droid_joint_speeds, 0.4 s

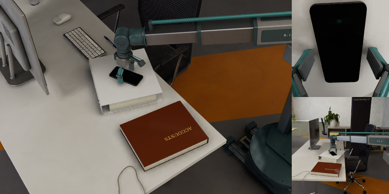R joints 42 82 197 197 0 -82 23, 679 -567 816, 0 0 -100, 91 42 0, 89. Torso joints 667. Base. Camera 1345 568 2112, -38 -55 -74, -81 59 -3

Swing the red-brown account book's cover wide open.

[-0.18, 0.08, 0.020, 0.020, -0.16, -0.27, 0.50, 0.49, 0.000, 0.000, 0.000, 0.000]
